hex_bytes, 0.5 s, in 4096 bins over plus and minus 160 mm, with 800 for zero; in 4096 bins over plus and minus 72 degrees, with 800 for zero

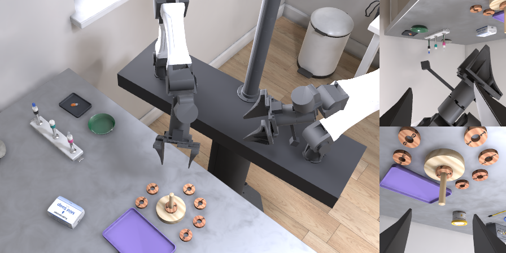R 30 1152 773, -8 75 -65, 99 0 -13, 75. L 234 1084 856, -94 34 8, -5 9 -99, 75. Camera 1303, 5 78 62, 100 -6 0

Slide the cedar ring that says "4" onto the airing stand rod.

done
